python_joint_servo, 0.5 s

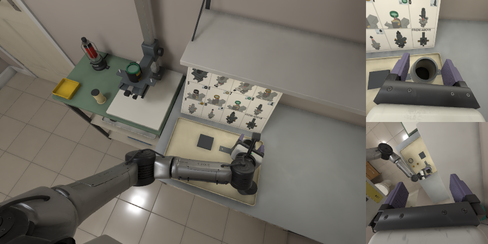R joints 125 6 -92 57 -59 100 -21, 554 18 711, 6 15 -99, 97 -23 2, 94. L joints 31 -2 -71 87 -25 -73 -111, 499 -138 168, 85 -13 -52, -15 -99 0, 72. Torso joints 631. Base. Head 24 66. Camera 214 24 817, 37 17 -91, 41 -91 0
right.servo_j([2.175, 0.105, -1.614, 1.001, -1.021, 1.742, -0.358])
right.gripper.move(0.094)
left.servo_j([0.548, -0.035, -1.242, 1.514, -0.429, -1.277, -1.945])
left.gripper.move(0.072)
torso.move(0.631)
base.move(0.000, 0.000, 0.000)
head.move(0.420, 1.152)

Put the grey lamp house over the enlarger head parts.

left.servo_j([0.537, -0.038, -1.253, 1.469, -0.448, -1.239, -1.914])
